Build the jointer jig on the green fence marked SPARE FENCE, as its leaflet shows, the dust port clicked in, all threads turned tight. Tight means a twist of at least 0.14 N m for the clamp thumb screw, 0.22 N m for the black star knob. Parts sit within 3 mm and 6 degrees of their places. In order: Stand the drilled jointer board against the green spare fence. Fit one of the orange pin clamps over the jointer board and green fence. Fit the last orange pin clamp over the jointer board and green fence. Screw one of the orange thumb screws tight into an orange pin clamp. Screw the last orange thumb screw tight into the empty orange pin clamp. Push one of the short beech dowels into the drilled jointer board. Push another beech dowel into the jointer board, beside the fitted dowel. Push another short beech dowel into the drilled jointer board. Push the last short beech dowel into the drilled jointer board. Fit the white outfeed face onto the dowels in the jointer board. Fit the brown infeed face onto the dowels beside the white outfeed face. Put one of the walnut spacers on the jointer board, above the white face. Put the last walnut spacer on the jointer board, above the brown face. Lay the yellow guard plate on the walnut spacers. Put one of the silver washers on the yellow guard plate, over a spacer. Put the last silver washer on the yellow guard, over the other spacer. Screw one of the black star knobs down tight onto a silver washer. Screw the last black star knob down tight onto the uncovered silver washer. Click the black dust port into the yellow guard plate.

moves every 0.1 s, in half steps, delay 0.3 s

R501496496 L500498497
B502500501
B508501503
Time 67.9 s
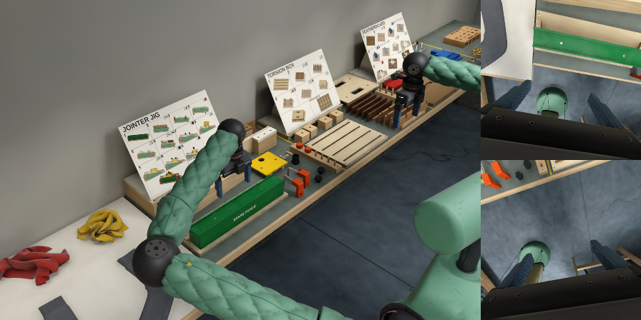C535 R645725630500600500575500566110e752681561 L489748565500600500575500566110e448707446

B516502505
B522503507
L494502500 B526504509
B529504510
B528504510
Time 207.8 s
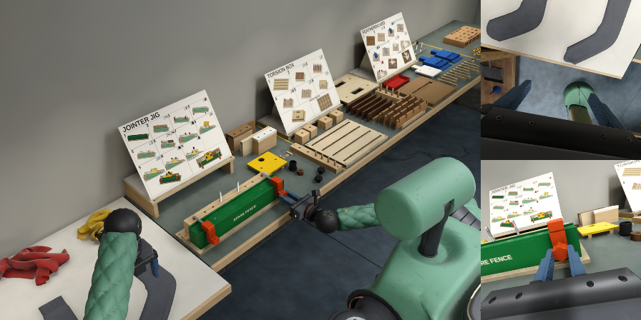C535 R535800621430497572570522568025e699799590 L427748462500600500572500569110e436721340

hold
R501498501
R501498501501500499514
hold
hold
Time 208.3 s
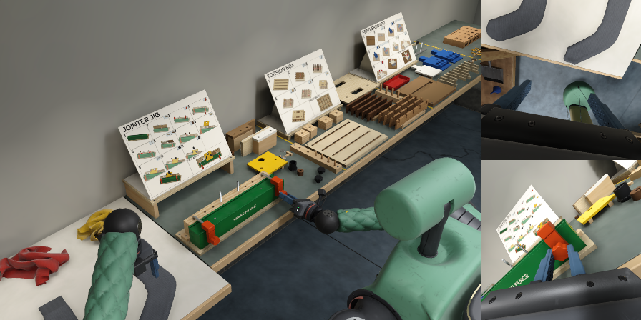C535 R535800621430497572561550561025e699802587 L426748463500600500572500569110e436721340

hold
R503498500500500500500
hold
R503498497518500482500
R501498499550502448500e491462531
R501498501572502425500
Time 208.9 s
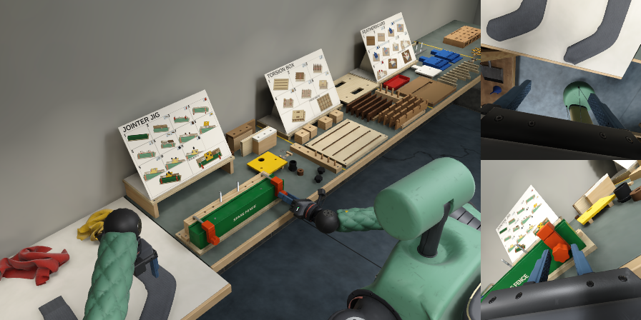C535 R535800621430497572561550561039e699802587 L426748463500600500572500569110e436721340

R501498501579502418500e487444541
R501498499579502418500
R503496500581504417500e486452534
R504498499579504415500
R503496500579502415500
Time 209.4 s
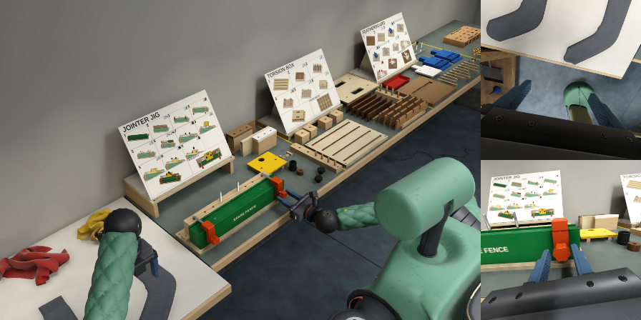C535 R535800621430497571567463564039e698789596 L426748463500600500572500569110e436721340

R501498499579502418500e484464524
R501498499579502418500
R501496501578502419500
R503498500579502418500e483468520
R503498500579504418500
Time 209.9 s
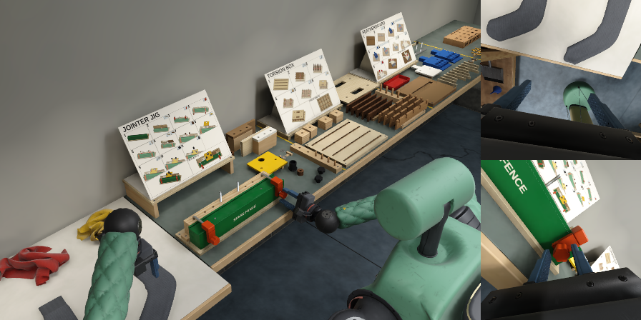C535 R535800621430498572508400505039e695778603 L427747463500600500572500569110e436721340

R501496499579504418500
R501498499576502418500e480472517
R503498500578502417500
R503496500578502419500
R501498499579502418500e482474516
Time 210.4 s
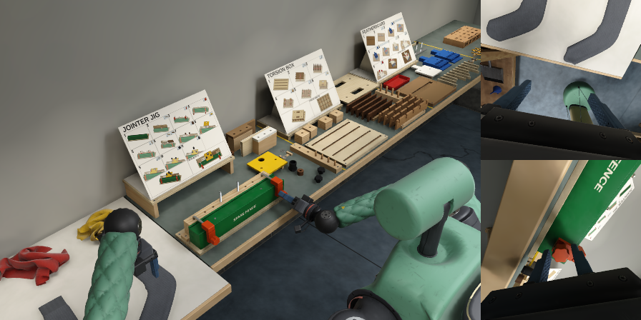C535 R535800621431499572440446441039e692769608 L427747463500600500572500569110e436721340

R501498499578502419500
R501496501581502417500
R503498500579502418500e477472514
R503496500581504417500
R501496499581504417500
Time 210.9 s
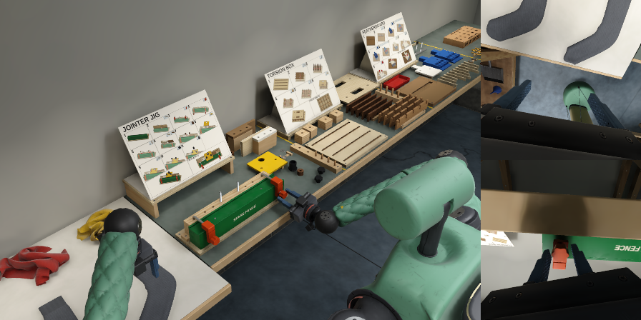C535 R535800621431498572436549441039e689762611 L427748463500600500572500569110e436721340

R501498499578502417500e477470514
R503498500561502436500
R503496500528502472500
R503498500506500492472
hold
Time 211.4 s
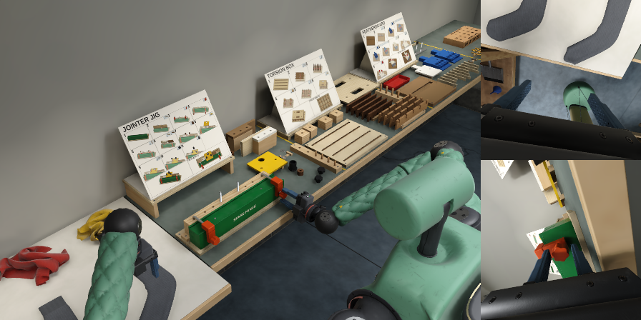C535 R535800621431497572495600499039e685753614 L427748463500600500572500569110e436721340

R503498500500500500500
R501498499
hold
hold
R501498499482500521500
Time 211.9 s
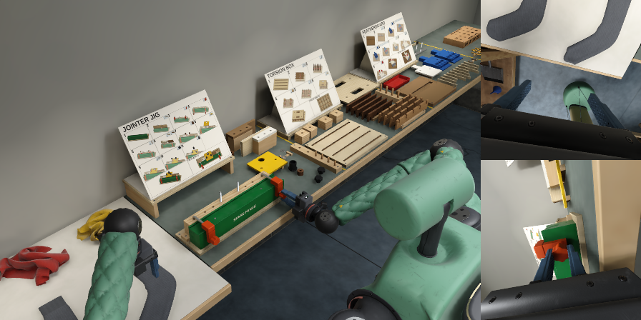C535 R535800621431497572499600502026e684753614 L427747463500600500572500569110e436721340

R503498500449498554500
R503498500426496576500
R501498501421498585500e506530492
R501498501421498585500
R501498501419498583500
R501498501421498582500e504532490
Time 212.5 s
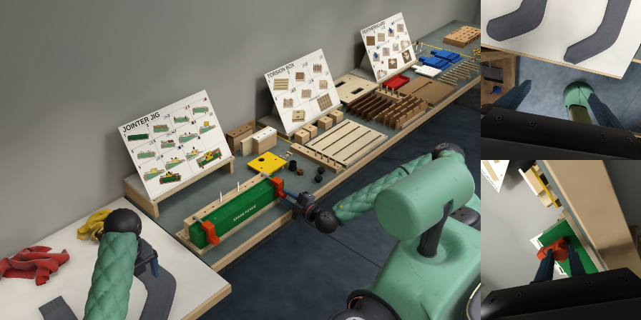C535 R535800621431498572459583463025e687759612 L427747463500600500572500569110e436721340

R501498501418500585500
R501498501418500585500e501532490
R501498501419500583500
R501498501418500585500
R501500501419500583500e501534487
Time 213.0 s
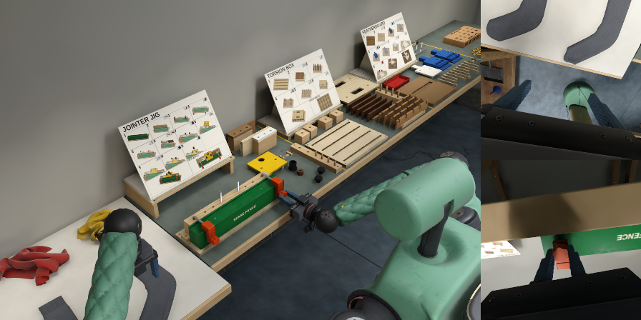C535 R535800621431499572428489431025e691766609 L427747463500600500572500569110e436721340

R501500501421498582500
R500498503418498585500e503534486
R500498503417498583500
R500498503417498583500e501536484
R499500501419498583500
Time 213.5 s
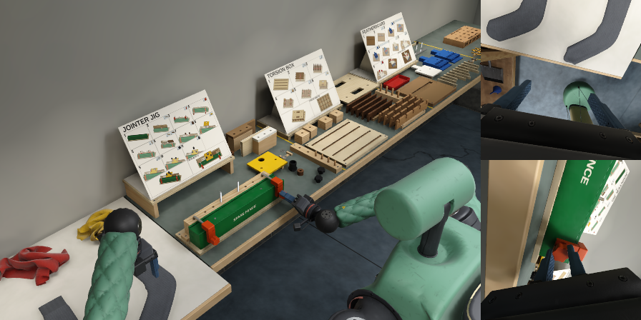C535 R535800621430498571476406474025e694775604 L427747463500600500572500569110e436721340

R499500501418498582500
R500498503418498582500e501544479
R500498503417498583500
R499500501417498583500e499550473
R499500501418498585500
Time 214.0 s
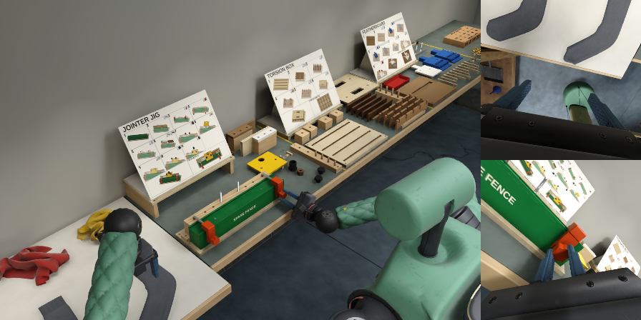C535 R535800621430497571550427546025e697785599 L427747463500600500572500569110e436721340

R499500501418496585500e496560465
R500500503419496583500
R500498503436498564500e493552467
R500498503469498531500
hold
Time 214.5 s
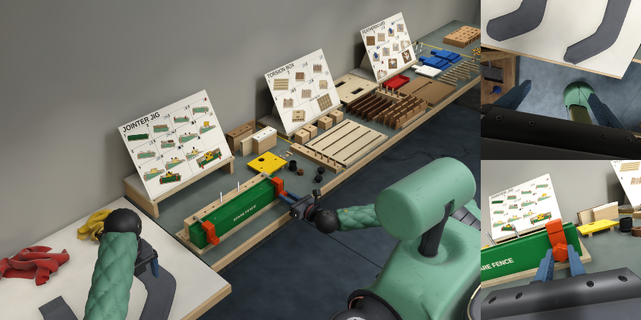C535 R535800621431497572568528567025e699801589 L427748463500600500572500569110e436721340

R497498503496500504500
hold
hold
R500498503496500504516
hold
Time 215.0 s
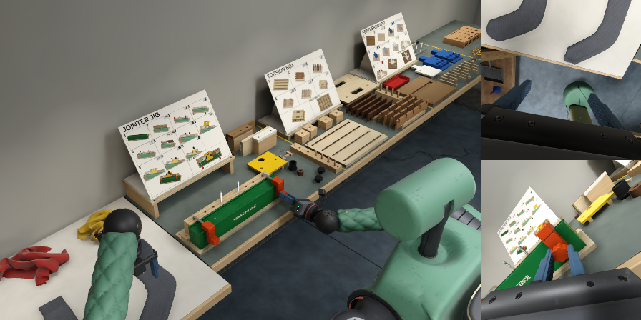C535 R535800621431497572559554560026e699803587 L427748463500600500572500569110e436721340

hold
R500496500
hold
hold
hold
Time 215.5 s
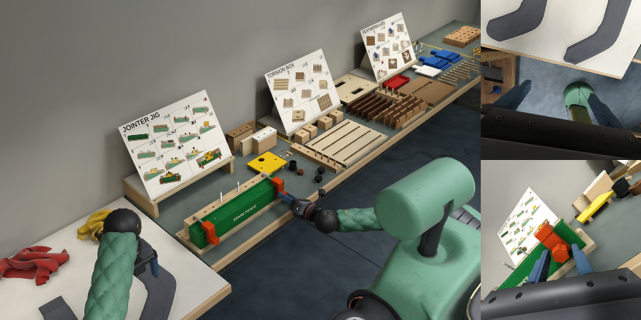C535 R534800621431497572559556559042e699804587 L426748463500600500572500569110e436721340

hold
R504498499
R508498494
R511498489
R516498484
R521498482503500497500
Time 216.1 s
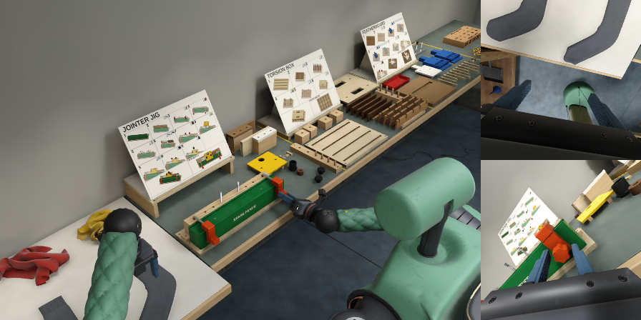C535 R535800621431497572559556559042e699804586 L426748463500600500572500569110e436721340

R524496479506500494500e514484503
R520488480514500486500
R517480483524500476500
R514472489535502462500
R510464493545502452500e496452533
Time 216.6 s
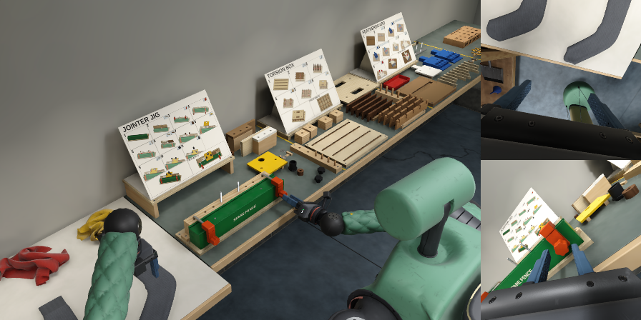C535 R540799616430497572561549562042e703800587 L427747462500600500572500569110e436721340

R506458500555502442500e493442538
R506458508562502435482e493438538
R508460517564502434500e499440533
R513466530565502432500e504440527
R517474540565502432500e510438521
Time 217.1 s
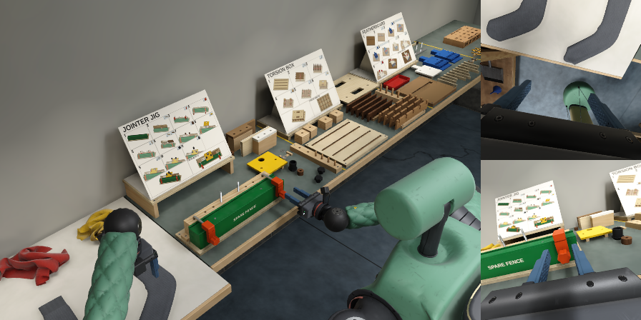C535 R541790615430498572571485569040e704785595 L427747463500600500572500569110e436721340

R520478551567502431500e513438518
R523484557564502434500e516444513
R524488564565502432500
R525488565565502432500
R525490562564502431500
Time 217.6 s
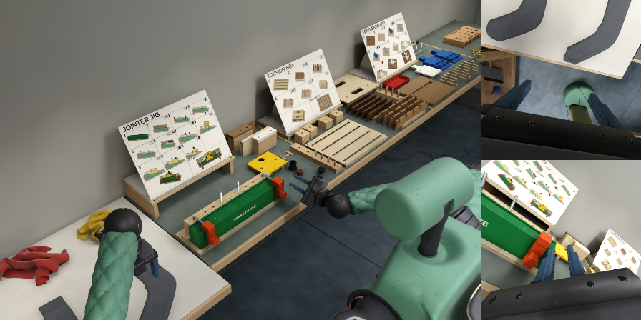C535 R546784627430498572537413533024e708767600 L427748463500600500572500569110e436721340

R525492565565502429500
R524494564565502432500
R525498562561500434500
R525502562554500435500e506470503
R524506564541498439500e501470504
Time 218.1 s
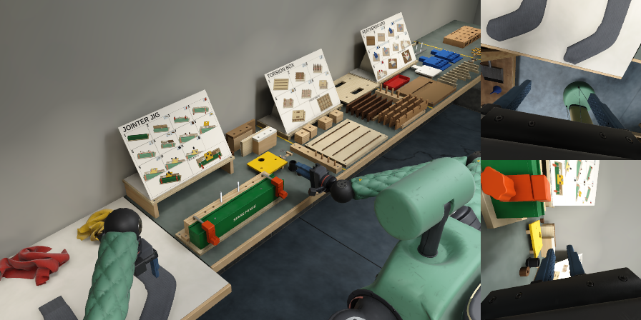C535 R552782645431499572474407474024e713756600 L427747463500600500572500569110e436721340

R523510559524498442500
R524512558504496448500
R523514554487496453500
R520514545477498460500
R518512538472498466500
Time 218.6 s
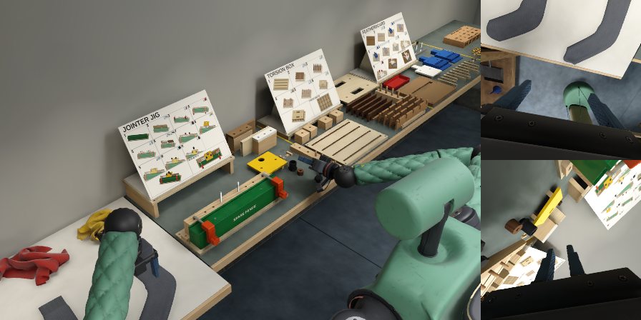C535 R558785662432516571433446448024e717747600 L427747463500600500572500569110e436721340

R521512535467500470500
R521512535466500469500
R520512537466500466500
R521514538465500465500
R527514541459500462500
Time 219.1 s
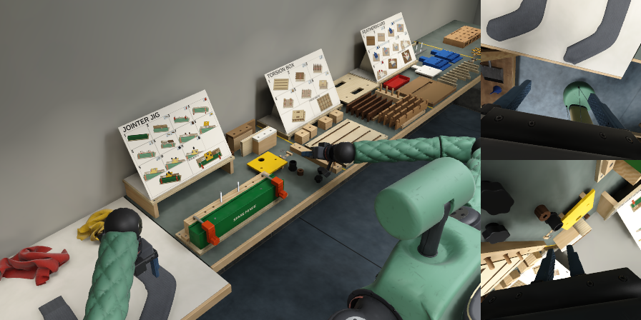C535 R564789674442554561418458460024e714740602 L427747463500600500572500569110e436721340

R530514544456500459500
R528512542456500459500
R528510542456500459500e405494544
R530508541459500459500e398492542
R527504535465500465500
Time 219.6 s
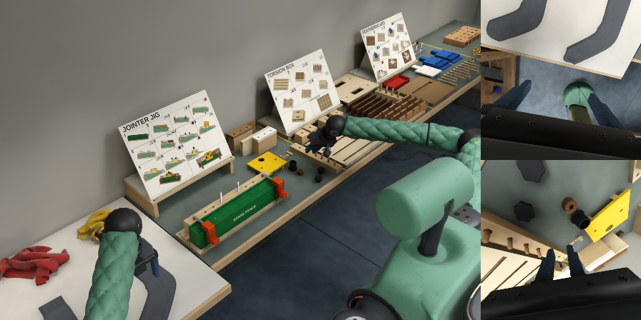C535 R570794686468589533407477472024e700738610 L427747463500600500572500569110e436721340

R523504528469502469500
R518502521479502476500
R513498513487500484500
R508498506493500490500
hold
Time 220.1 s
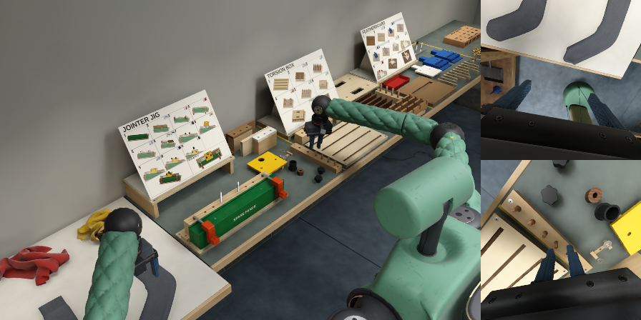C535 R576796696497600503403497476024e680737618 L427747463500600500572500569110e436721340

hold
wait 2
R501498499
hold
hold
R500496497
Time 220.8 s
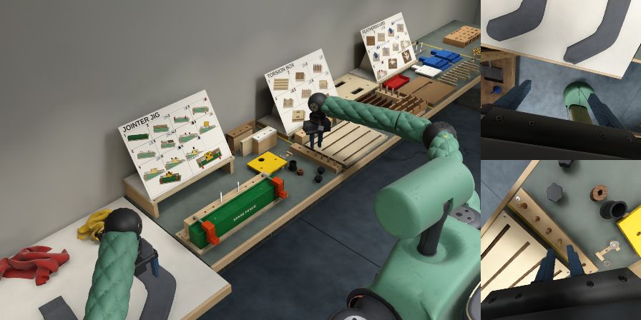C535 R577796697501600500403501476024e677737618 L427747463500600500572500570110e436721340

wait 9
R500496497
hold
hold
hold
hold
hold
hold
R503502497
R504508496
R504516496
R503522494501500501500
R503524494
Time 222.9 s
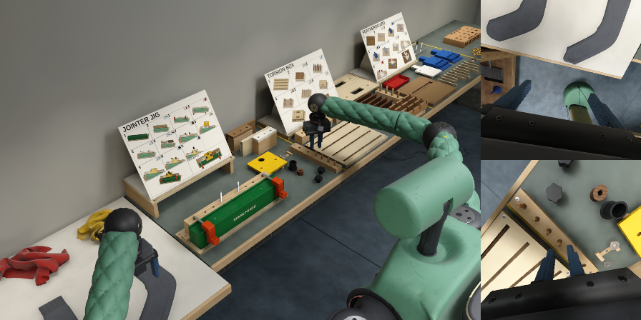C535 R577797696501600500403501476024e677737618 L427747463500600500572500569110e436721340

R504522496
R501514496
R501508496
R500502497
hold
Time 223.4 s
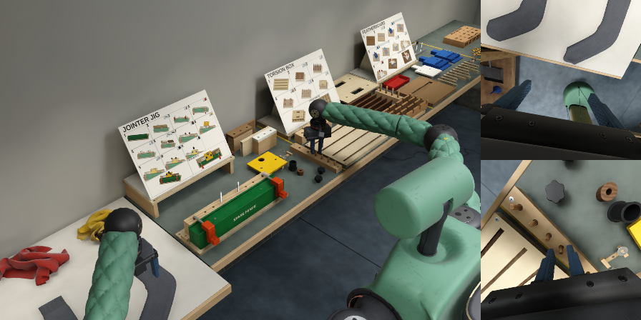C535 R578804696500600500403500476024e678740618 L427747463500600500572500569110e436721340

R500496497499500501476
hold
hold
hold
hold
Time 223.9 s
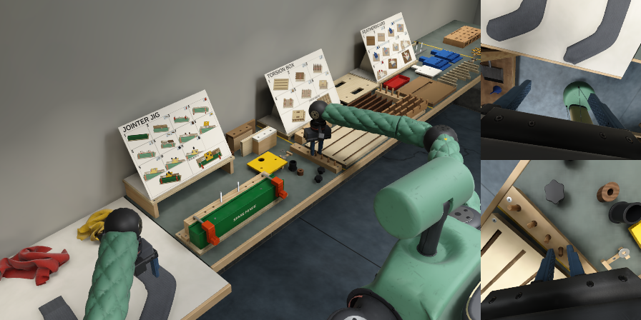C535 R578804695500600499403500476015e678740618 L427747463500600500572500569110e436721340

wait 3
R501488499
R501476499
R501462499e489486503
R500450497501502499500
R492436492501506499500
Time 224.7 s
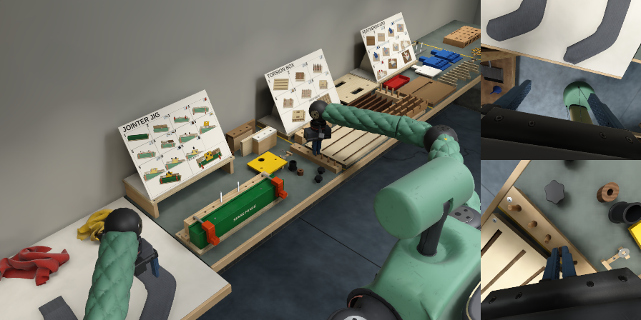C535 R578803696500600499403500476006e678739618 L427747463500600500572500569110e436721340

R482434482500512500500
R463440469500520500500
R448450456500530500500
R426462441500542500500e450490513
R415474432500552500500e446494511
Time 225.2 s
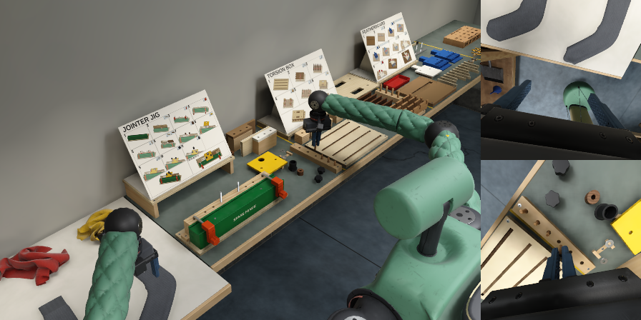C535 R575789693500600500402500483006e677735618 L427747463500600500572500569110e436721340

R404480421500556500500e436500513
R401486418499558501500e426502514
R400488416499560501500e422502513
R398484418500562500500e415500511
R397484416500562500500e412502508
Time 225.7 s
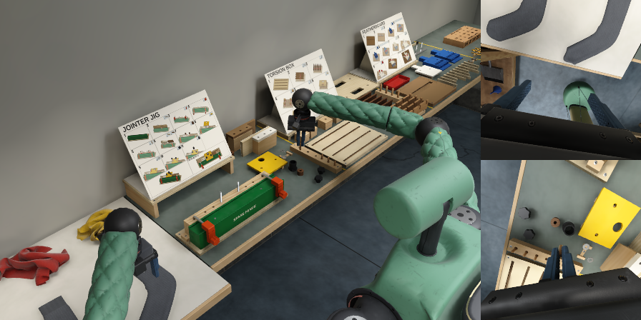C535 R553781676500600501404500527006e666733621 L427748463500600500572500569110e436721340

R400486416499560501500e408502507
R401488418499560501500
R401488418500560500500
R402486419500560500500
R398486418499562501500e394498493
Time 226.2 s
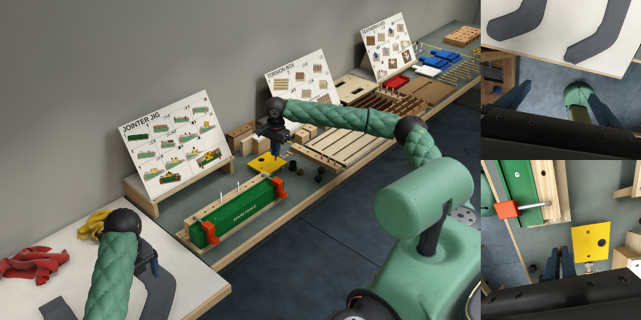C535 R527779656500600501429500571006e650732623 L427748463500600500572500569110e436721340

R401488421499560501500e393498489
R401486418500560500500e391496484
R404488415500560500500
R411486417500560500500
R417490411500560503500
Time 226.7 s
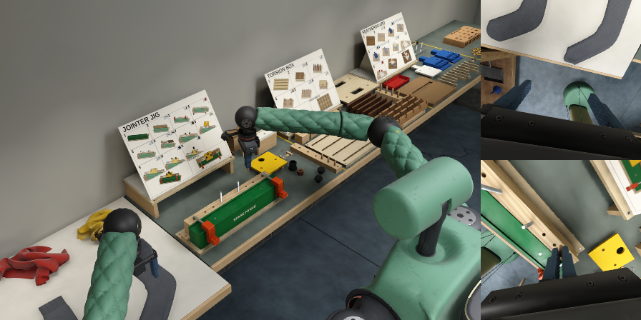C535 R496775631500600500485500599006e619731621 L426747462500600500572500570110e436721340

R424500404500560503500e407508472
R436510408500556500500e414508470
R443518409500554500500e422514470
R456528422499548501500e434524473
R466528438499538501500e445526476
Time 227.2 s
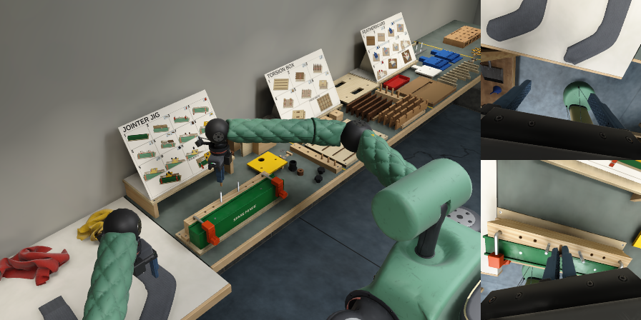C535 R472774607500600500541500591006e596731615 L426747463500600500572500569110e436720340

R477520458499526501500e455516480
R489518475500518500500
R496504487
hold
hold
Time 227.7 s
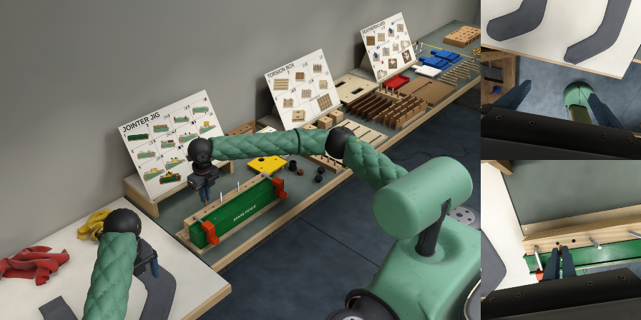C535 R461782590501600500570500571006e586735610 L426748463500600500572500569110e436721340

hold
R503498500
hold
R504498501
hold
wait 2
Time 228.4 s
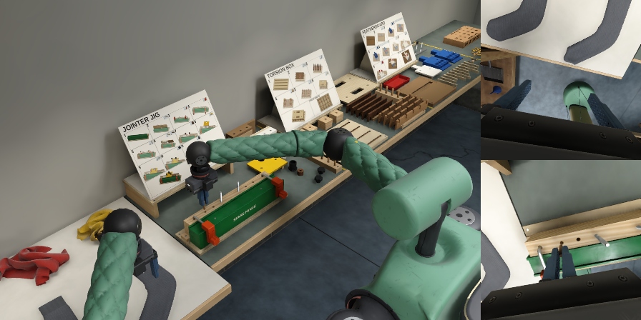C535 R461783588501600500572500569006e586735610 L426748462500600500572500570110e436721340

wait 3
R506500500
R504502501501502501500
R503506500
R503508500
R503514500
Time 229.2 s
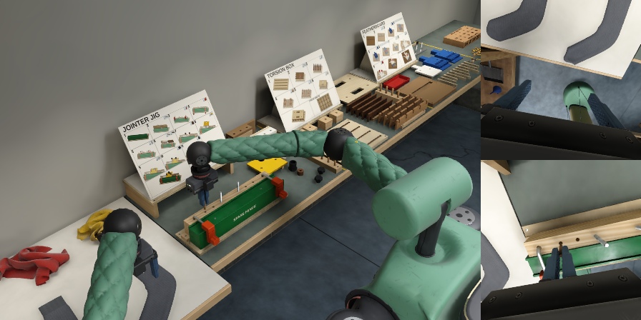C535 R461783589500600500572500569006e586735610 L426748463500600500572500569110e436721340

R503518500
R503522500
R503522500
R503520500
R504516499
